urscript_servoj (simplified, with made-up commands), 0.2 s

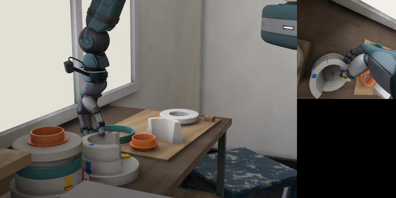R joints 23 63 93 23 36, 517 -162 84, -29 51 -81, 42 -69 -59, 36, tips 15 21 124, 21 72 125, 5 72 125. Torso joints 785. Base. Camera 471 835 404, -8 -97 -22, -100 8 0
servoj([0.4084, 1.1034, 1.6209, 0.3993, 0.6274])
rq_move(160)
set_thumb([0.015, 0.021, 0.124])
set_index([0.021, 0.072, 0.125])
set_middle([0.005, 0.072, 0.125])
set_torso([0.785])
set_base([0.000, 0.000, 0.0000])

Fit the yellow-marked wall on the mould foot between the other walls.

servoj([0.4705, 1.0465, 1.7077, 0.3697, 0.6874])
